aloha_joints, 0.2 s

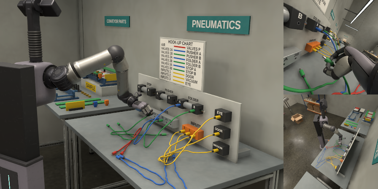R joints 133 44 1 111 64 87 4, 395 -477 972, 23 -56 -80, -49 -78 40, 3, tips 15 27 90, 16 47 91, 6 38 52, -9 36 46. Torso joints 824. Base. Camera -1099 -1292 1488, 84 49 -23, 51 -86 1
[2.320, 0.776, 0.012, 1.930, 1.123, 1.515, 0.075, 0.04, 0.015, 0.027, 0.090, 0.016, 0.047, 0.091, 0.006, 0.038, 0.052, -0.009, 0.036, 0.046, 0.824, 0.000, 0.000, 0.000]

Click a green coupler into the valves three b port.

[2.118, 0.783, 0.079, 1.735, 1.162, 1.434, -0.008, 0.00, 0.018, 0.050, 0.074, 0.021, 0.027, 0.075, 0.006, 0.038, 0.052, -0.009, 0.036, 0.046, 0.824, 0.000, 0.000, 0.000]
